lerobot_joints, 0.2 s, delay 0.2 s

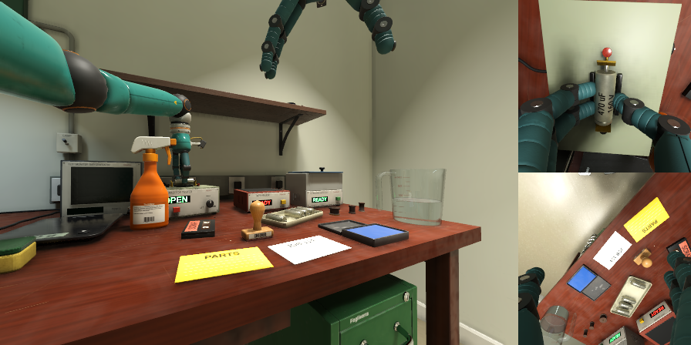R joints 158 39 -79 80 125 -103 -11, 437 41 294, 0 0 -100, 0 100 0, 126, tips 0 -75 146, 12 74 147, -12 74 147. L joints 117 70 -64 39 -95 98 -127, 666 477 114, 9 0 -100, -55 -84 -5, 14, tips 0 16 145, 12 -16 146, -12 -16 146. Torso joints 296. Camera 170 31 132, 94 34 1, 34 -94 0
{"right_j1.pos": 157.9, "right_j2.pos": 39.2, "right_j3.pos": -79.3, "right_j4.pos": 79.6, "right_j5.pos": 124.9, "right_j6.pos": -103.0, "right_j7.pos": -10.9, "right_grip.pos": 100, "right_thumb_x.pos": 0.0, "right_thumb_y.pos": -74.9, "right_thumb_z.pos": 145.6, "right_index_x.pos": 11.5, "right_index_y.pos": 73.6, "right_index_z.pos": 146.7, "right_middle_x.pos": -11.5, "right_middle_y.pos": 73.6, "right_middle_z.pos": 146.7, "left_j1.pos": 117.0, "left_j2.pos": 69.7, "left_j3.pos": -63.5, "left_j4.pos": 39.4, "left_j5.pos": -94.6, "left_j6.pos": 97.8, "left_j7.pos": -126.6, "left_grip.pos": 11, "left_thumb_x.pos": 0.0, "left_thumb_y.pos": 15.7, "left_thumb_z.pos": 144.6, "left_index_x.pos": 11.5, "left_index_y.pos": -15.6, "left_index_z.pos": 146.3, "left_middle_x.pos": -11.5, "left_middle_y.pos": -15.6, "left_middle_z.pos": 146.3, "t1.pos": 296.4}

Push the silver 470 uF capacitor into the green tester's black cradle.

{"right_j1.pos": 157.8, "right_j2.pos": 39.2, "right_j3.pos": -79.3, "right_j4.pos": 79.6, "right_j5.pos": 124.9, "right_j6.pos": -103.0, "right_j7.pos": -10.9, "right_grip.pos": 100, "right_thumb_x.pos": 0.0, "right_thumb_y.pos": -74.9, "right_thumb_z.pos": 145.6, "right_index_x.pos": 11.5, "right_index_y.pos": 73.6, "right_index_z.pos": 146.8, "right_middle_x.pos": -11.5, "right_middle_y.pos": 73.6, "right_middle_z.pos": 146.8, "left_j1.pos": 118.4, "left_j2.pos": 68.5, "left_j3.pos": -64.5, "left_j4.pos": 37.9, "left_j5.pos": -95.8, "left_j6.pos": 98.8, "left_j7.pos": -126.7, "left_grip.pos": 16, "left_thumb_x.pos": 0.0, "left_thumb_y.pos": 19.4, "left_thumb_z.pos": 145.1, "left_index_x.pos": 11.5, "left_index_y.pos": -19.2, "left_index_z.pos": 146.6, "left_middle_x.pos": -11.5, "left_middle_y.pos": -17.6, "left_middle_z.pos": 146.5, "t1.pos": 296.4}
